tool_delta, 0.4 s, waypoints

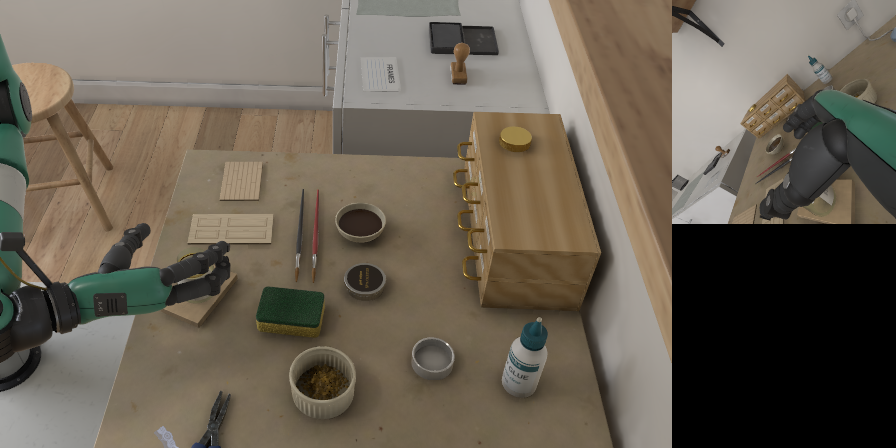R -220 729 700, 34 24 91, 94 0 -35, 105, tips 22 -5 153, 30 121 155, 6 121 155. Camera 869, 0 70 71, 100 0 0

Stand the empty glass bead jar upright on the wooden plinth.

R538499484500500500500t500500500i500500500m500500500
